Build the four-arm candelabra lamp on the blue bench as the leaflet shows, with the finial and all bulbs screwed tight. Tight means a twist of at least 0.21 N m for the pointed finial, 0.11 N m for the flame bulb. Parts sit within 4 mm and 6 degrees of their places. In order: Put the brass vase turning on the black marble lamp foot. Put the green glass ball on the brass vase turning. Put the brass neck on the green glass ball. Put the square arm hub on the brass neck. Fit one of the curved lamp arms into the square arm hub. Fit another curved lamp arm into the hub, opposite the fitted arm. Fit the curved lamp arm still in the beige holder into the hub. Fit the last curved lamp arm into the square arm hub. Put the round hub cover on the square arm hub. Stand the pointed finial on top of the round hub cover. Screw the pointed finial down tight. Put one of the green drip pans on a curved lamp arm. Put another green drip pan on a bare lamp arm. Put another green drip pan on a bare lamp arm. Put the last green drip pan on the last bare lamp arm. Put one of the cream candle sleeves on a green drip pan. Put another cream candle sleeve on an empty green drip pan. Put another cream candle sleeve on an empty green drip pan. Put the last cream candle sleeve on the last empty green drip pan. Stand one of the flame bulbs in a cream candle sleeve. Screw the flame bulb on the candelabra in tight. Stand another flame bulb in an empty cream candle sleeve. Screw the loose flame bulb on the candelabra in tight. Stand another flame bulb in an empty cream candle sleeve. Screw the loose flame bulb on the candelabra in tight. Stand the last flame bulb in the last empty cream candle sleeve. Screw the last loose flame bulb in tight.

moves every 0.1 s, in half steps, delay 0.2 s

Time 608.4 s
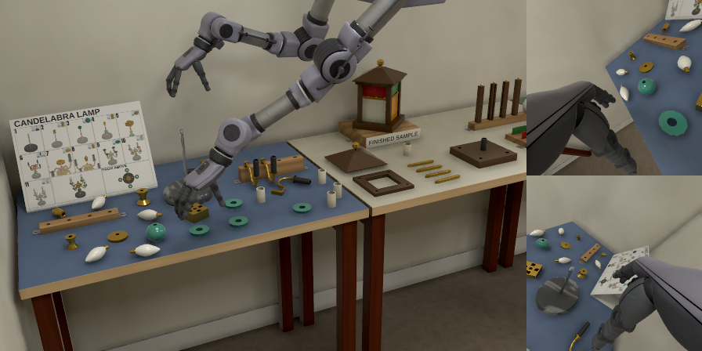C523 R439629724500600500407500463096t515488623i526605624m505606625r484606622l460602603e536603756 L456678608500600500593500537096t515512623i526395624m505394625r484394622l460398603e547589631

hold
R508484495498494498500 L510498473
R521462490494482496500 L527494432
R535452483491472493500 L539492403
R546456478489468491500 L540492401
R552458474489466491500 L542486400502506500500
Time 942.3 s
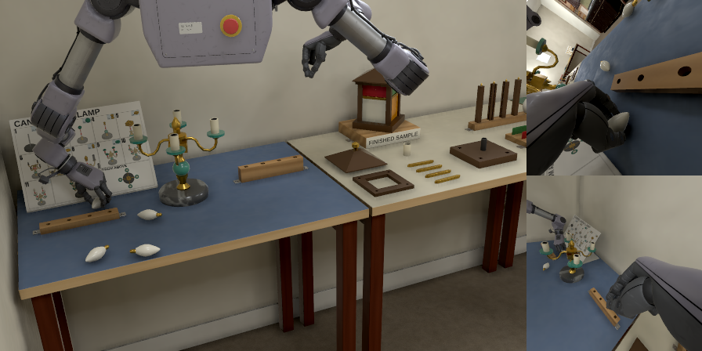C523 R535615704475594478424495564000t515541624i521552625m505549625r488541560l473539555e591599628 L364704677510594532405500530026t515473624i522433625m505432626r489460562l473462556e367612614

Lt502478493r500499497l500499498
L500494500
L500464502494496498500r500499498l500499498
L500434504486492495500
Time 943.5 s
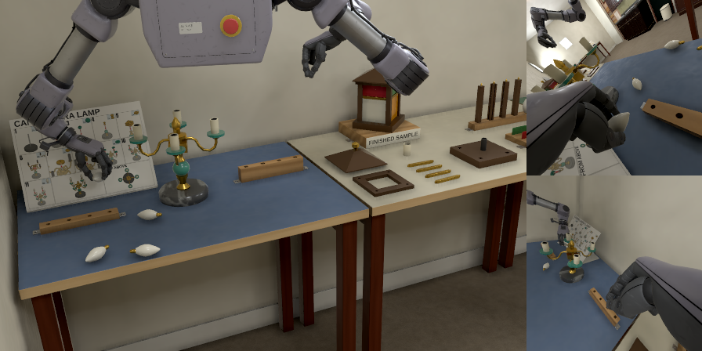C523 R535615704475594478424495564000t515541624i521552625m505549625r488541560l473539555e591599628 L368679679518598498402518507025t515474624i522433625m505433626r488458556l472460551e359605616

L521444514465480489500
L521448512467482490500
L521448512467482490500
L523448514467482489500
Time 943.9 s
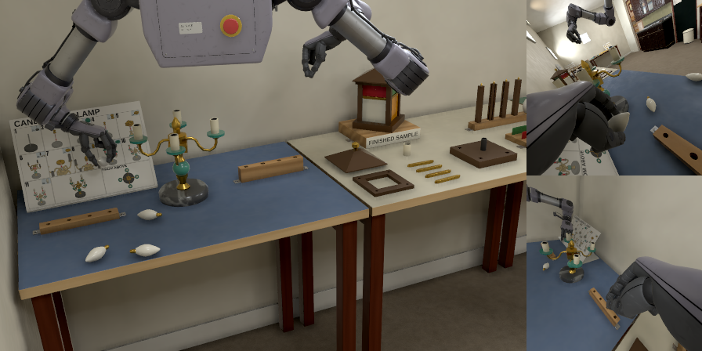C523 R535615704475594478424495564000t515541624i521552625m505549625r488541560l473539555e591599628 L373667681527594477404524488025t515474624i522433625m505433626r488458556l472460551e358604620

L523448512465482489500
L523448512465482489500
L525448514465482489500
L525448514465480489500
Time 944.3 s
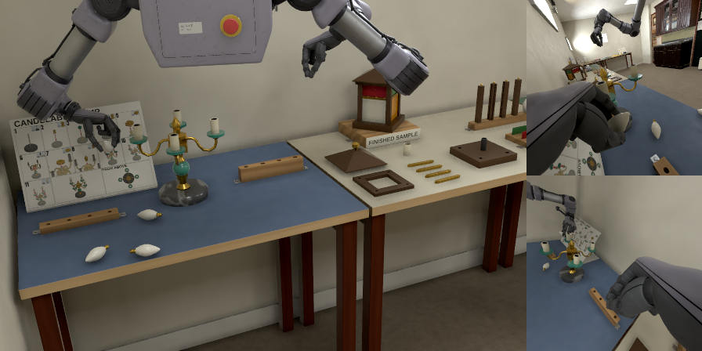C523 R535615704475594478424495564000t515541624i521552625m505549625r488541560l473539555e591599628 L378655683537583460408526469025t515474624i522433625m505433626r488458556l472460551e357603624

L527450514467482490500
L527452512467482490500
L527452512467482489500
L527452512465480489500
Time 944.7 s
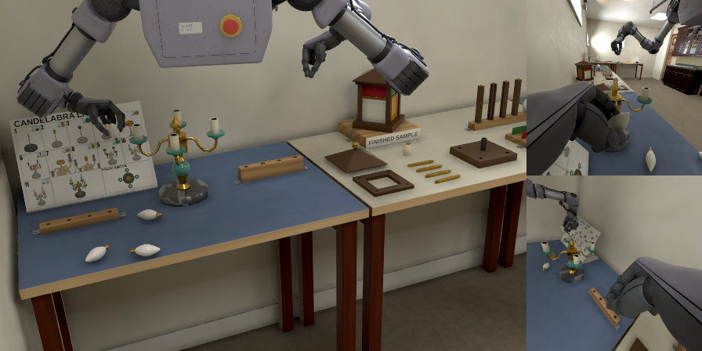C523 R535615704475594478424495564000t515541624i521552625m505549625r488541560l473539555e591599628 L384644686549569447416523452025t515474624i522433625m505433626r488458556l472460551e356601626

L527452514465480489500
L529454512465482491500
L533456513465482491500
L535464513465480489500
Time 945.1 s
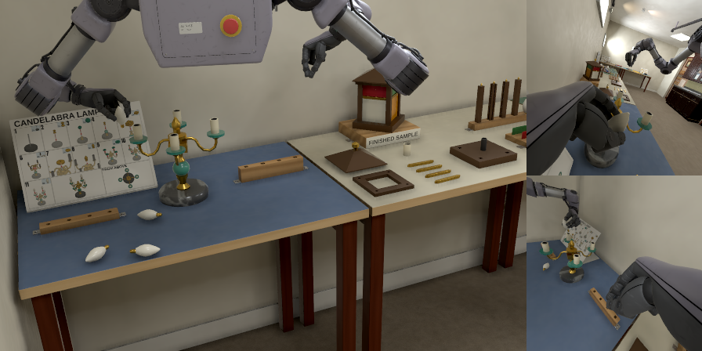C523 R535615704475594478424495564000t515541624i521552625m505549625r488541560l473539555e591599628 L390633688562550439425515436025t515474624i522433625m505433626r488458556l472460551e355600625

L533486511467480489500
L527506510469482490500
L517510507479488494500
hold
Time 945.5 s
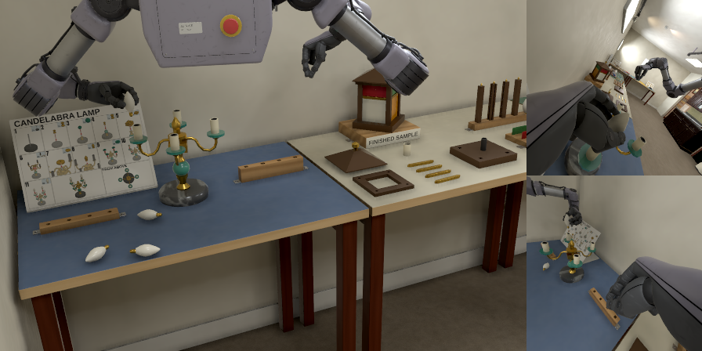C523 R535615704475594478424495564000t515541624i521552625m505549625r488541560l473539555e591599628 L398627691573530438435503424025t515474624i522433625m505433626r488458556l472460551e356602624

hold
hold
L500518496506500504500
L500534494510500505500
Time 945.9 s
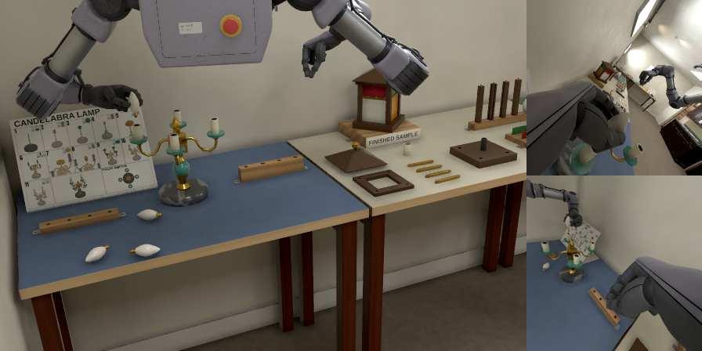C523 R535615704475594478424495564000t515541624i521552625m505549625r488541560l473539555e591599628 L399628692576524439438499422025t515474624i522433625m505433626r488458556l472460551e357602623

L502530496
L502516500504500502500
L500508500
L498506500
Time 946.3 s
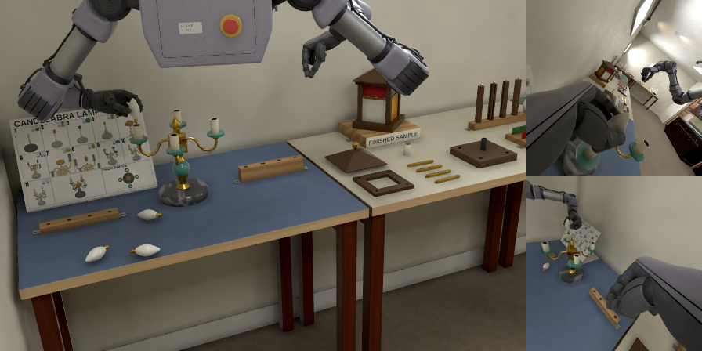C523 R535615704475594478424495564000t515541624i521552625m505549625r488541560l473539555e591599628 L399633691575529441438501422025t515474624i522433625m505433626r488458556l472460551e358604623

L500508500
L500508500
L500506500
L500504500
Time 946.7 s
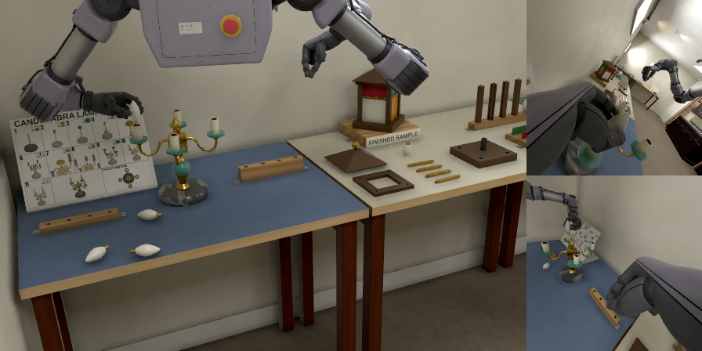C523 R535615704475594478424495564000t515541624i521552625m505549625r488541560l473539555e591599628 L399635691575530441438501422025t515474624i522433625m505433626r488458556l472460551e359604623

hold
L500502500
hold
hold
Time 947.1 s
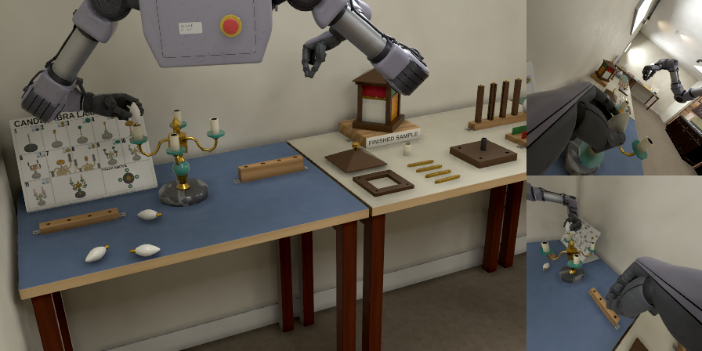C523 R535615704475594478424495564000t515541624i521552625m505549625r488541560l473539555e591599628 L399636691575530441438501422027t515474625i522433625m505432626r488457556l472460551e359605623

Lt502484496i499508498m500509497r500499500
Lt501494499i500503499m500503499
Lt500501500i500499500m500499500r500501500
Lr500501500
Lt500501500i500499500m500499500
Li500499500
Lt500503500i500497500m500497500
Lt499506500i501494500m500494500r500501503l500501502
Lt500509500i501491500m500491500r500501505l500501504
Lr500501507l500501504
Lm500496499r500501506l500501505
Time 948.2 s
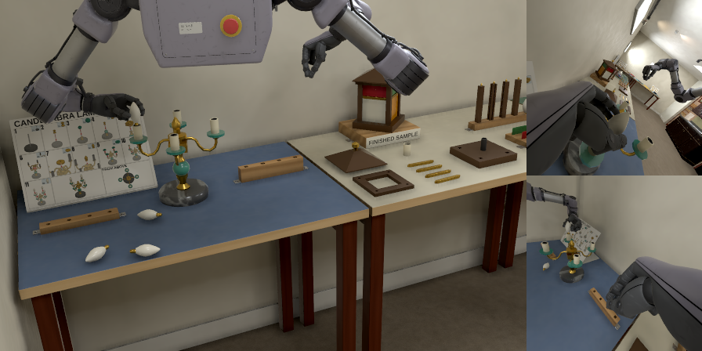C523 R535615704475594478424495564000t515541624i521552625m505549625r488541560l473539555e591599628 L399636691575530441438501422041t515481625i523425625m505425626r488459559l473461553e359605623

Lr500501505l500501504
Ll500501503
hold
Ll500500501
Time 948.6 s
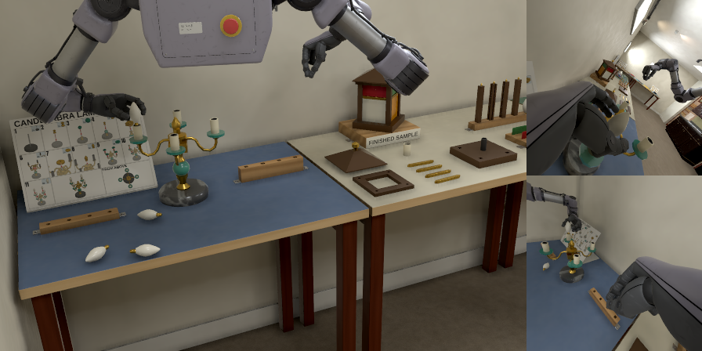C523 R535615704475594478424495564000t515541624i521552625m505549625r488541560l473539555e591599628 L399636691575530441438501422049t515485625i523422625m505421625r489460566l473462559e359605623

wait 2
L485470515504500506500t500497500i500503500m500503500
L470444530509500513500t500494500m500502500
L465442545516500521500t500499500i500501500m500501500
L476458548520498527500t500496500i500502500m500502500
L484466553522498530500t500501500i500501500m500501500
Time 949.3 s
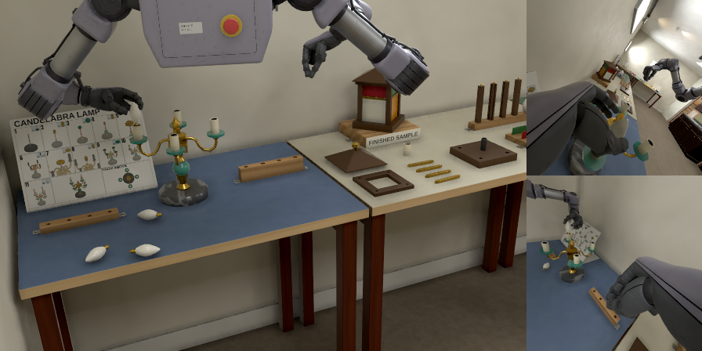C523 R535615704475594478424495564000t515541624i521552625m505549625r488541560l473539555e591599628 L395629695573537442438501422043t515482625i523424625m505423625r489460566l473462559e355600626

L484472555522498530500i500501500
L486476557524500530500i500499500
L488478557524500530500
L490478559522498528500
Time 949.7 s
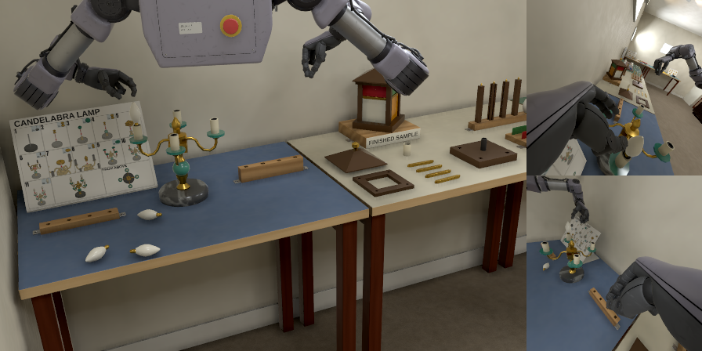C523 R535615704475594478424495564000t515541624i521552625m505549625r488541560l473539555e591599628 L391623707563561451438500421043t515482625i523425625m505424625r489460566l473462559e354597633

L491478561524498530500
L488478557524498530500
L488480553522500528500
L492488533514500519500
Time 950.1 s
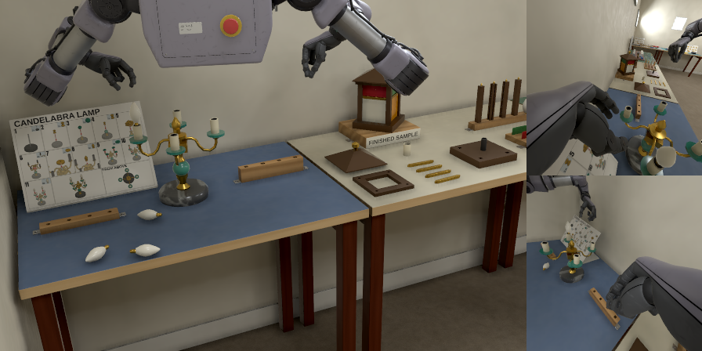C523 R535615704475594478424495564000t515541624i521552625m505549625r488541560l473539555e591599628 L388619720548580464439500421044t515483625i523424625m505424625r489460566l473462559e359598641

L499496512
hold
hold
B500499501
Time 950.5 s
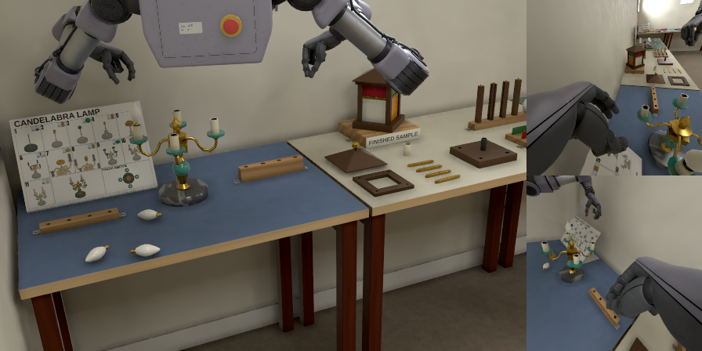C523 R535615704475594478424495564000t515541624i521552625m505549625r488541560l473539555e591599628 L386617726538588470439500421044t515483625i523424625m505424625r489460566l473462559e361599645

B500495505
B500487513
L502500500 B501476522
B501466532
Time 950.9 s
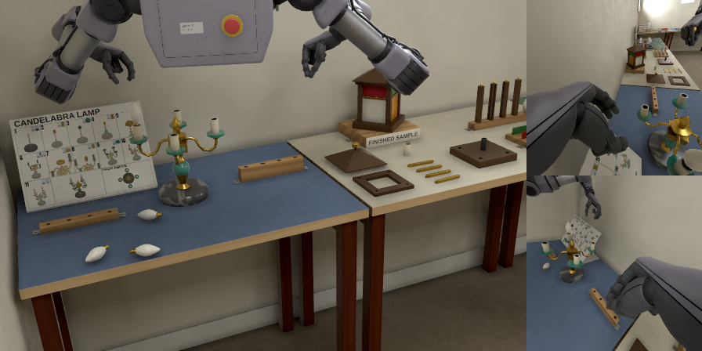C523 R535615705476594478423495563000t515541624i521552625m505549625r488541560l473539555e593599630 L386617724539588471440500420044t515483625i523424625m505424625r489460566l473462559e362599643

B502457541
B502451548
B503444554
B504438559
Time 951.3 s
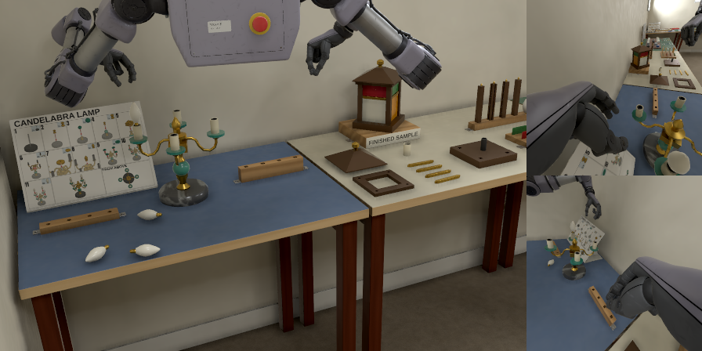C523 R541615714479594475415495552000t515541624i521552625m505549625r488541560l473539555e606599645 L391617713542587477452500412044t515483625i523424625m505424625r489460566l473462559e376599632

B504433565
B504431567
B505429569
B505428569
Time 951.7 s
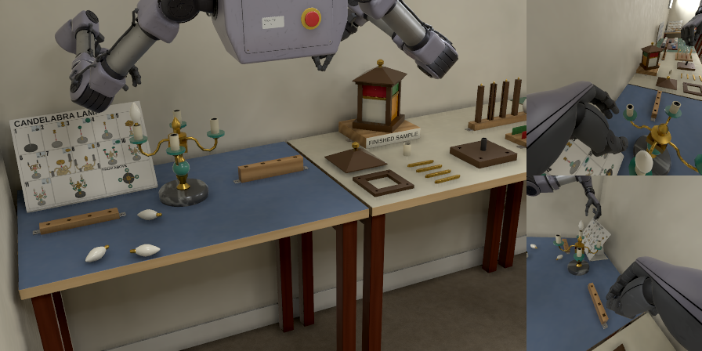C523 R546615726483594471408495538000t515541624i521552625m505549625r488541560l473539555e623599672 L398617701546587484467500406044t515483625i523424625m505424625r489460566l473462559e399599616

B505430568
B504435564
B504437561
B503442555
